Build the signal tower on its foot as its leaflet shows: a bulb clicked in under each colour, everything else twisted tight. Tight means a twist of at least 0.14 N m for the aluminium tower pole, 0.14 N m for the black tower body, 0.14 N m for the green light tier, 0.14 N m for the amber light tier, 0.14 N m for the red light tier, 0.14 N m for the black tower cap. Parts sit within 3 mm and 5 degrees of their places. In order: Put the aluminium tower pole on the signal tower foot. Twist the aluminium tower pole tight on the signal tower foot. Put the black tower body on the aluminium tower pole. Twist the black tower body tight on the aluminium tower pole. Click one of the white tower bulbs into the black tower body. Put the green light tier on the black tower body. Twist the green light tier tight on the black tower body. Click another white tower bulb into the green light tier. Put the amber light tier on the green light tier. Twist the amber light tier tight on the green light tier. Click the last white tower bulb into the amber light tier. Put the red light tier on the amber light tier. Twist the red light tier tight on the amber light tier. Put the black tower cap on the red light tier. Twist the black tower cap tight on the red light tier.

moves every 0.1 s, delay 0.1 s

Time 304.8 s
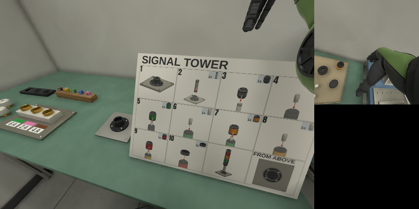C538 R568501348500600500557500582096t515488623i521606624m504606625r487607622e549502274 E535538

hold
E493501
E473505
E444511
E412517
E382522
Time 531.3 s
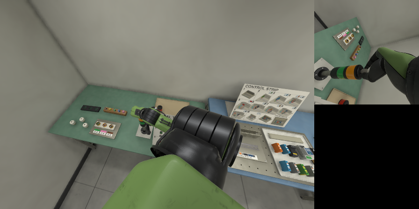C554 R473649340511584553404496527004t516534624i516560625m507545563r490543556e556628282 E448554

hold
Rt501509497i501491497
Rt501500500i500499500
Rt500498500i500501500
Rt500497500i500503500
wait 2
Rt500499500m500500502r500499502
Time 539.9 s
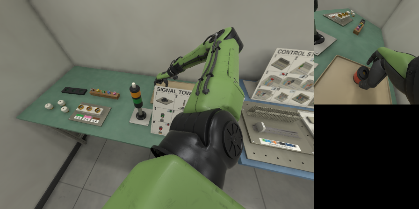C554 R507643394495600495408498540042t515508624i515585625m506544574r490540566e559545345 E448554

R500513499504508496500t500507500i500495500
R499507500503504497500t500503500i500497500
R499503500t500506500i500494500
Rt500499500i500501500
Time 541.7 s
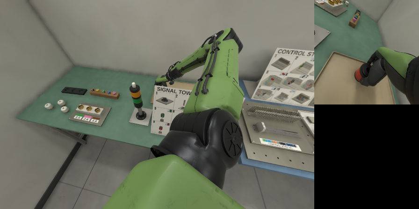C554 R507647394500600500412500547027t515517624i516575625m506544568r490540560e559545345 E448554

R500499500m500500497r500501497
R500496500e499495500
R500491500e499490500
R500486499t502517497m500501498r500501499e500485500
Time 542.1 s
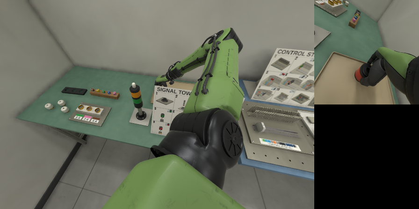C554 R507647394500600500412500547027t515517624i515575625m506544565r490541557e559546345 E448554

R500482499e500482500
R500477499e500479500
R500473499m500500499r500501499e500477500
R500471499e500476500
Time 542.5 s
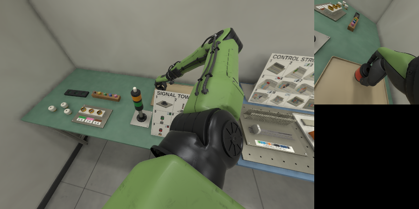C554 R507646394499600500411499546028t515517624i515575625m506545563r490542556e559545345 E448554

R501473499e499476500
R501473498e499477500
R501473498e499477500
R501474498e499477500
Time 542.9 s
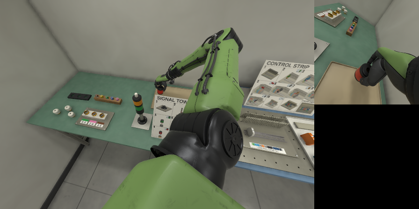C554 R507646395499600499411499546028t515517624i515575625m506545563r490543556e559545345 E448554

R501474498e499477500
R501475497e499477500
R501474498e499477500
R501474498e499477500
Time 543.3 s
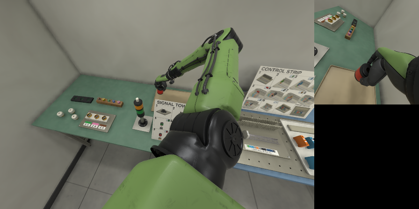C554 R507646394499600499411499546028t515517624i515575625m506545563r490543556e559545345 E448554

R501474498e499477500
R501474498e499477500
R501473498e499477500
R501473498e499477500
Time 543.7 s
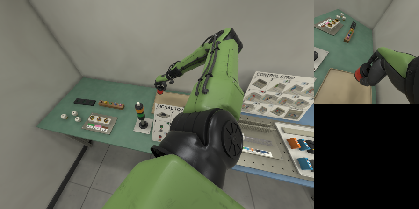C554 R507646395499600499411499546028t515517624i515575625m506545563r490543556e559545345 E448554

R501474498e499477500
R501474498e499477500
R501474498e499477500
R501475498e500477500
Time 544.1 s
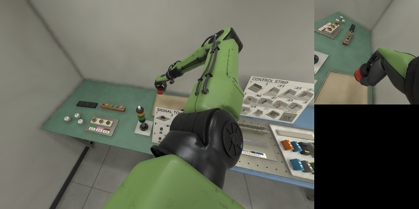C554 R507646395499600499411499546028t515517624i515575625m506545563r490543556e559545345 E448554

R501475498e500477500
R501474498e499477500
R501474498e499477500
R501476498e499477500
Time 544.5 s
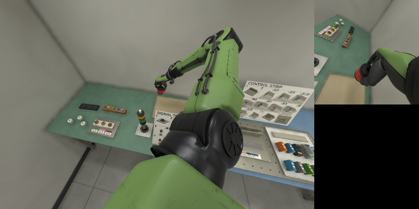C554 R507646395499600499411499546028t515517624i515575625m506545563r490543556e559545345 E448554

R501480498e500478500
R501485498e500483500
R500491499e499490500
hold
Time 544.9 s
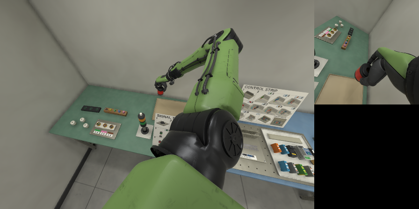C554 R508647394500600500412500547028t515517624i515575625m506545563r490543556e559546345 E448554

Rt500517497
hold
hold
hold
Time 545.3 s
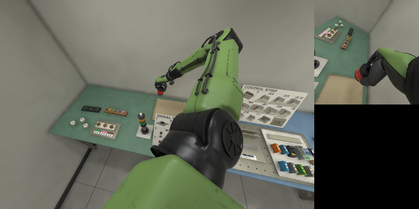C554 R507647394500600500412500547028t514517624i515575625m506545563r490543556e559545345 E448554

R494502492502503501500
R488506484504507502500
R483508475505510504500
R482507469506512505500
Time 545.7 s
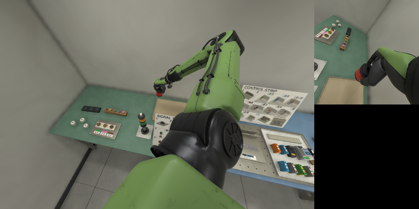C554 R503649388497600504416495554028t514517624i515575625m506545563r490543556e563548344 E448554

R482504465506513505500
R484500464506513505500
R486496463506513505500
R487493462507514504500
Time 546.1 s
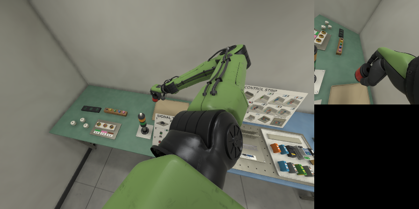C554 R496650374492599514428484568028t514517624i515575625m506545563r490543556e573559337 E448554

R487490463506514504500t503516497
R486487464505514503500
R484485466504514502500
R481482468502514501500
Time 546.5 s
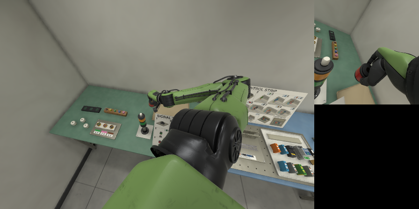C554 R490645360491597524444476579028t516517624i515575625m506545563r490543556e580586320 E448554

R479481472499513501500
R477480475496512500500
R476482478493510499500
R476485480491508498500
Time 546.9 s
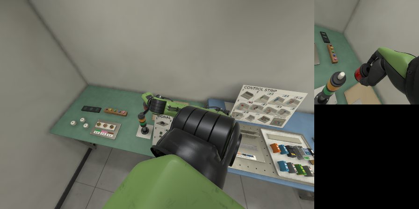C554 R481637349494598520459479589028t516517624i515575625m506545563r490543556e565616304 E448554

R480493482489507498500
R483501484487506498500t500516497
R489506488489505498500
R494507494493503498500
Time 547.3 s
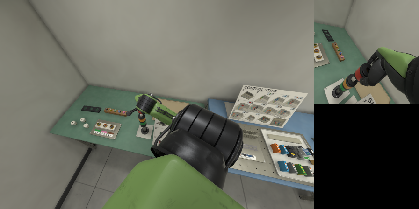C554 R474636342498600504467495594028t515517624i515575625m506545563r490543556e544628298 E448554

R498506498496502499500
R499505500
R500503500499501500500
R500501500
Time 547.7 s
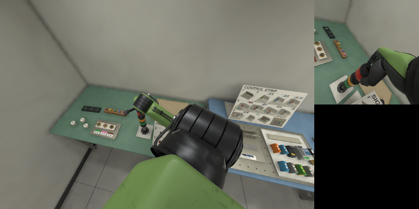C554 R474638341499600500469499595028t515517624i515575625m506545563r490543556e542629297 E448554

hold
hold
hold
R499502499500499499500
R498504499500498499500
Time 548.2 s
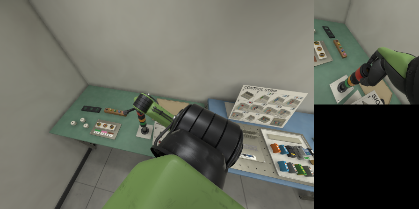C554 R474639341500600500468500595028t515517624i515575625m506545563r490543556e541629297 E448554

R498508499500498500500
R499512499500498500500
R500514499500498500500
R500513499500498500500
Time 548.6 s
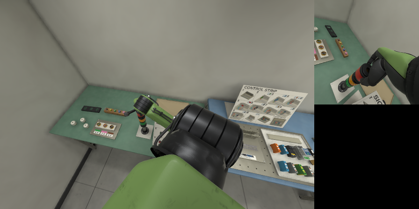C554 R473643341500600500465500594028t515517624i515575625m506545563r490543556e543629294 E448554

R500510500500498500500
R499507500
R500505500500499500500
R500505500500499500500
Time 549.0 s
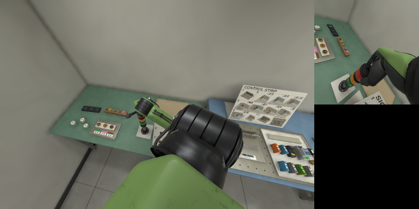C554 R473646341500600500463500593028t515517624i515575625m506545563r490543556e545630293 E448554

R500504500
R500503500500499500500
hold
hold
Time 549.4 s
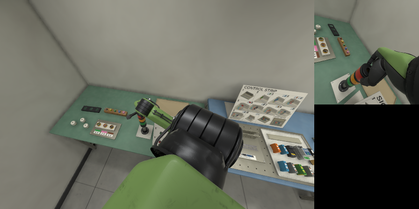C554 R473648341500600500462500593028t515517624i515575625m506545563r490543556e545630292 E448554

R500501500t501511498i501489498m500500501
Rt500500499i501500500m500500502r500500502
Rt500495500i501505500m500500503r500499502
Rt495496500i506504500r500499503
Rt486500501i513500500m500500502
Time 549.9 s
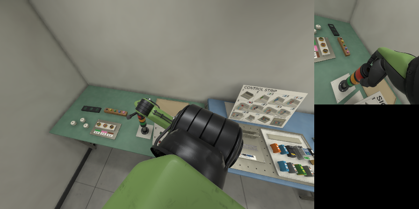C554 R473648341500600500462500593033t514514624i516579625m506545565r490542558e546629292 E448554

Rt480506500i519494500m500500502r500500502
Rt481510499i517491500
Rt490511499i509490499m500500502r500500502
Rt501512501i499489499
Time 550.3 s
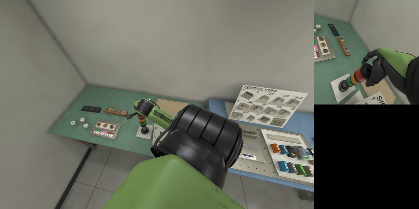C554 R473648341500600500462500593022t492521624i537571625m506545567r490542560e546630292 E448554

Rt508514501i493487498
Rt512511501i493489498
Ri493490498m500500501
Rt512508501i492491498
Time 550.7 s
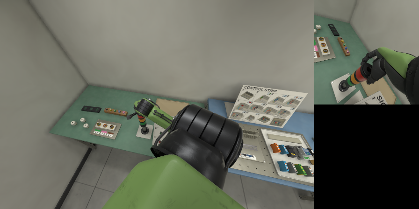C554 R473648341500600500462500593017t496524625i535567625m506545569r490542561e546629292 E448554

Rt512508499i491491497
Rt513509499i490492497r500500501
Rt514510498i490491497
Rt514511498i490491497
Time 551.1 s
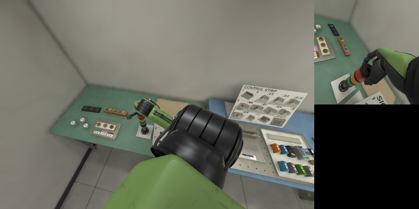C554 R473648341500600500462500593024t503519625i526572625m506545569r490542562e546629292 E448554

Rt513512497i491490497
Rt512513497i493488497
Rt504500499i494501500
Rt502498499i497503500
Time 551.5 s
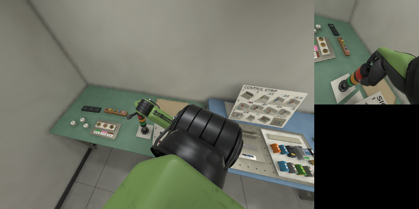C554 R473648341500600500462500593028t515516624i516575625m506545569r490542562e546629292 E448554

Rt500496500i499505500
Rt497497500i502504500
Rt490499500i510501500
Rt482505500i517496500
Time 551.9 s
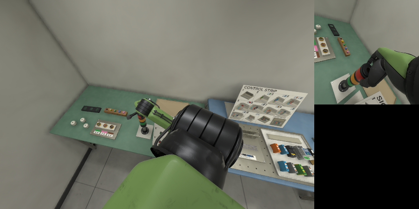C554 R473648341500600500462500593034t511513624i518579625m506545569r490542562e546629292 E448554

Rt480509500i520491500
Rt486510499i513490500
Rt497512500i504489499
Rt506514501i495487498
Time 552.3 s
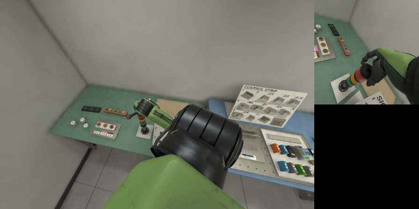C554 R473648341500600500462500593019t492523624i537569625m506545569r490542562e545630292 E448554

Rt510514501i492487498
Rt511510501i492490498
Rt512509501
Rt512508500i491491497
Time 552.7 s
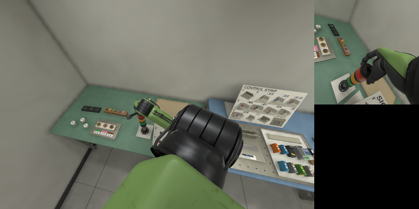C554 R473648341500600500462500593018t496523625i534568626m506545569r490542562e546629292 E448554

Rt513509499i490491497
Rt514509498i489491497
Rt515510498i490490497
Rt514512498i490490497
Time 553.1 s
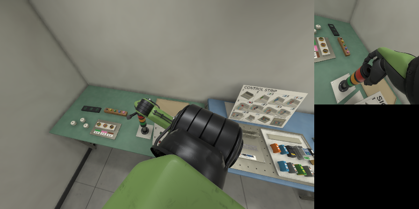C554 R473648341500600500462500593025t503519625i526572626m506545569r490542562e546629292 E448554

Rt514513497i492489497
Ri494488497
Rt506500500i496502500
Rt503497500i497505500
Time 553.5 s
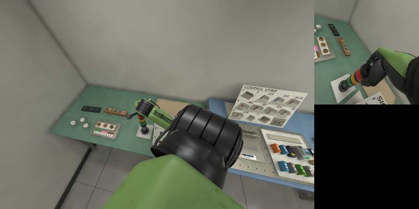C554 R473648341500600500462500592029t512516624i516575625m506545569r490542562e546629292 E448554

Rt501496500i499505500
Rt494498500i506502500
Rt486502500i515498500
Rt480507500i520492500
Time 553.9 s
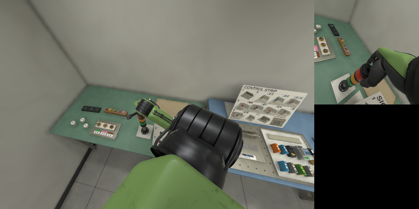C554 R473648341500600500462500593034t508513624i521579626m506545569r490542562e546630292 E448554

Rt483510499i517491500
Rt492511499i507490499
Rt503513501i498488499
Rt509514501i492486498
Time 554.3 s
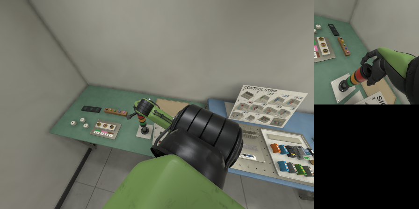C554 R473648341500600500462500593018t493523624i536567625m506545569r490542562e545630292 E448554

Rt512511501
Rt512510501i493490498
Rt512509500i492491497
Rt513508500i490492497
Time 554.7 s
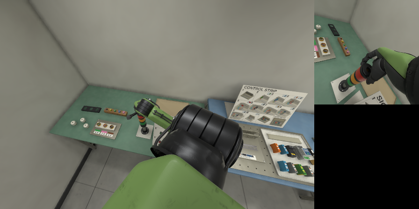C554 R473648341500600500462500593017t495524624i534567626m506545569r490542562e546630292 E448554

Rt515508499i489492497
Rt517508499i489492497
Rt518510498i489492497
R502500502t517511498i489492497
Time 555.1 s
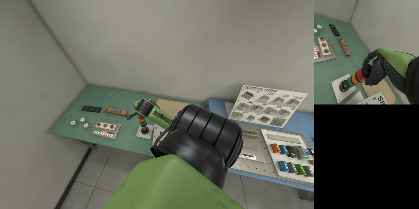C554 R473648340500600500461500592023t501520624i525570625m506545569r490542562e546630292 E448554

Rt517512499i491491498
Rt513498501i491504500
Rt505495500i494507500
Rt502494500i497507500
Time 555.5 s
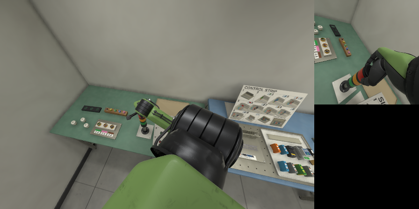C554 R473648340500600500461500592029t514516624i515575625m506545569r490542562e546630292 E448554

Rt496496500i503504500
Rt488500500i512500500
Rt481506500i518495500
R499499500t481509499i519491500
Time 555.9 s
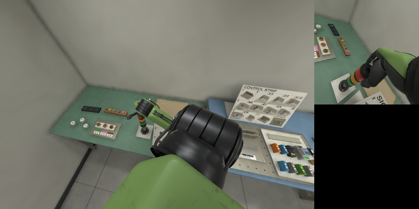C554 R473648341500600500462500593032t503514624i526578625m506545569r490542562e546630292 E448554

Rt488510499i511490500
Rt499512500i502489499
Rt507514501i494487498
Rt510514501i492487498
